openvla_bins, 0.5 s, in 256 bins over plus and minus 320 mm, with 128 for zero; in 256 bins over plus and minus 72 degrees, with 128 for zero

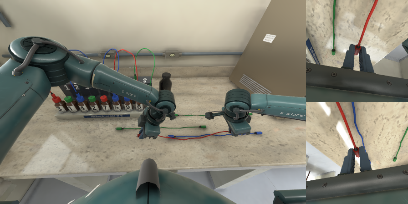R 357 131 456, 43 65 63, 3 -71 71, 12. L -49 141 445, -41 67 62, 10 70 -70, 12. Base. Camera 463, 0 -75 -66

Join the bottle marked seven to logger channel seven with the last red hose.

84 101 119 154 122 174 0 105 101 119 155 133 83 1 128 128 128
